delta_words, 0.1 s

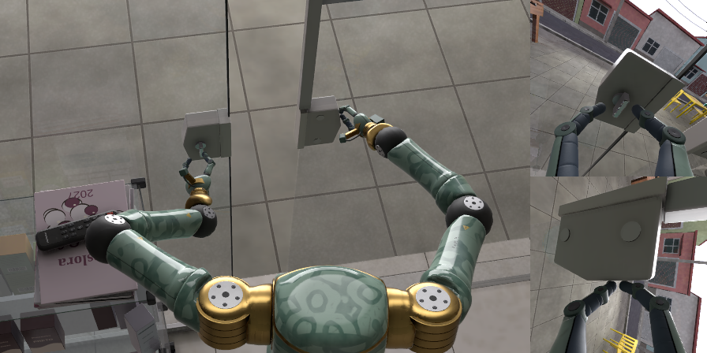R 205 1572 1150, -51 45 74, -26 -89 36, 2, tips 0 -7 96, 0 6 96. L -112 1590 1040, -9 17 98, 89 -42 16, 25, tips 0 18 97, 0 -18 97. Camera 2676, 2 85 53, 100 -2 0

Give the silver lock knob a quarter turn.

R left 19 near 3 ccw 1 open 5t500500500i500505502 L right 11 down 8 away 1 tipaway 1 ccw 1 tipleft 15 close 1t500499499i500500500
